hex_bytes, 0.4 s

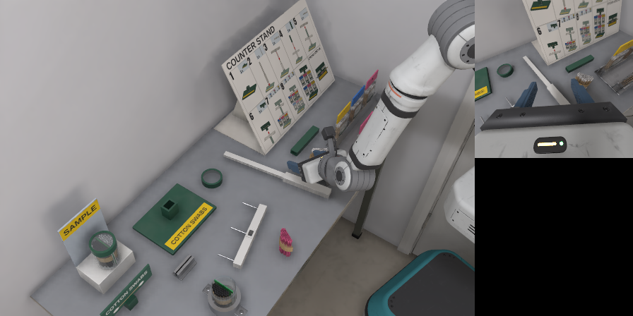R 163 952 838, -36 59 72, 89 -1 45, 69. Camera 1827, -1 75 66, 100 1 0

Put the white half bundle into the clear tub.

85FA5594E5267F2A215E3
